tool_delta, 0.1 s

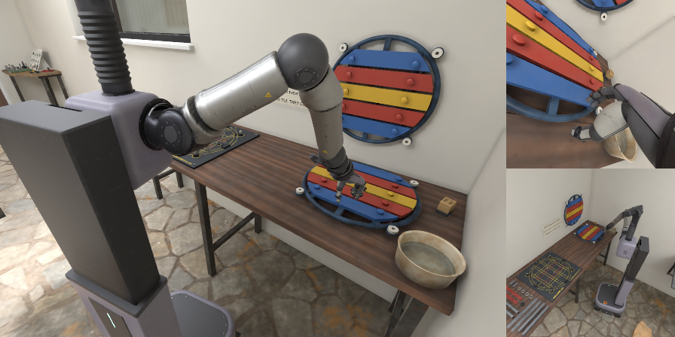R 295 478 622, 1 100 0, 95 -1 33, 50, tips 13 8 104, 20 70 106, 5 71 106, -8 34 55. Base. Camera 594, 0 51 86, 100 0 0

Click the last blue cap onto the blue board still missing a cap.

R509468492501501497501t500500500i500500500m500500500r500500500 B500500500
